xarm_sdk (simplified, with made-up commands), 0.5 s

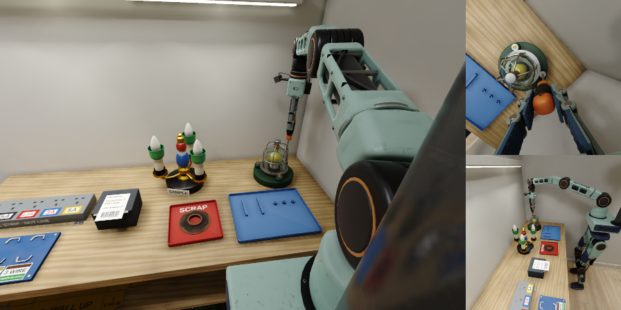R 711 -174 238, 2 0 -100, 88 -48 2, 31. Base. Camera -87 187 580, 85 -13 -51, -14 -99 2
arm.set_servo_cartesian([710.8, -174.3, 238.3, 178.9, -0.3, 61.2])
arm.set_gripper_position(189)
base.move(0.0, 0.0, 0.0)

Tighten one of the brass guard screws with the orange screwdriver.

arm.set_servo_cartesian([709.4, -172.5, 230.0, 179.2, 0.7, 109.3])
arm.set_gripper_position(2)
